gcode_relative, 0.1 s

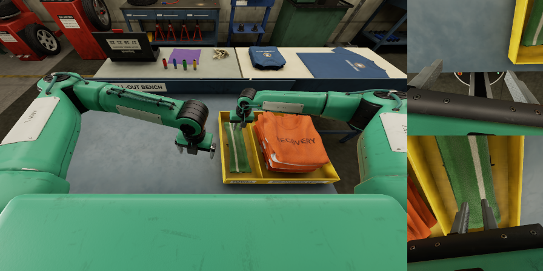R 578 -186 899, 0 0 -100, 1 100 0, 22. L 365 29 1022, 1 1 -100, -20 -98 -1, 110. Base. Head 0 56. Camera 127 -1 1499, 56 0 -83, 0 -100 0

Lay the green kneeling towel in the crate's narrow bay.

T1 G91 G1 X-7.3 Y-0.5 Z-0.8
T2 G91 G1 X-0.8 Y18.3 Z2.7 A0.1 B0.4 C-1.1 S109.9
